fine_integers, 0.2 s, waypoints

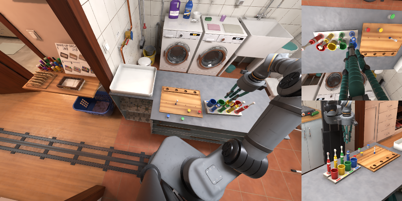R 613 -34 238, 1 0 -100, -94 33 -1, 24. Base. Camera -6 207 839, 41 29 -87, 57 -82 0
61322,-3389,23790,-18136,25610,-63,2440,0,0,0

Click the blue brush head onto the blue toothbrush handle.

59797,182,22790,-22110,22261,-53,2440,0,-6,-4
